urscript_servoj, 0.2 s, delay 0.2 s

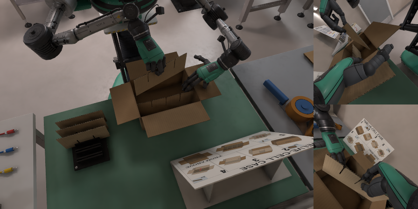R joints 87 32 -72 120 50 -87 64, 468 16 213, 8 3 -100, 95 31 8, 0, tips 16 39 123, 24 53 125, 6 53 125, -10 43 56, -22 42 51. L joints 40 39 -20 90 89 -93 -66, 492 199 80, 0 -14 -99, 0 99 -14, 66, tips 115 -41 51, 23 -120 117, 4 -123 122, -14 -121 116, -17 -40 55. Torso joints 238. Base. Camera 965 -134 812, -50 15 -85, 30 95 -1
servoj([1.5125, 0.5575, -1.2588, 2.0889, 0.8689, -1.5152, 1.1175]) # right
rq_move(255) # right
set_thumb([0.016, 0.039, 0.123]) # right
set_index([0.024, 0.053, 0.125]) # right
set_middle([0.006, 0.053, 0.125]) # right
set_ring([-0.010, 0.043, 0.056]) # right
set_little([-0.022, 0.042, 0.051]) # right
servoj([0.7018, 0.6791, -0.3524, 1.5629, 1.5503, -1.6168, -1.1460]) # left
rq_move(80) # left
set_thumb([0.115, -0.041, 0.051]) # left
set_index([0.023, -0.120, 0.117]) # left
set_middle([0.004, -0.123, 0.122]) # left
set_ring([-0.014, -0.121, 0.116]) # left
set_little([-0.017, -0.040, 0.055]) # left
set_torso([0.238])
set_base([0.000, 0.000, 0.0000])

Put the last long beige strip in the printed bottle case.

servoj([1.4800, 0.5321, -1.3362, 2.1019, 0.7548, -1.5680, 1.2937]) # right
set_thumb([0.017, 0.049, 0.120]) # right
set_index([0.023, 0.049, 0.124]) # right
set_middle([0.006, 0.048, 0.122]) # right
set_ring([-0.010, 0.044, 0.055]) # right
servoj([0.7034, 0.6808, -0.3505, 1.5682, 1.5519, -1.6187, -1.1416]) # left
set_index([0.022, -0.120, 0.117]) # left
set_middle([0.004, -0.124, 0.122]) # left
set_little([-0.017, -0.039, 0.055]) # left
set_torso([0.237])
set_base([0.000, 0.000, 0.0001])
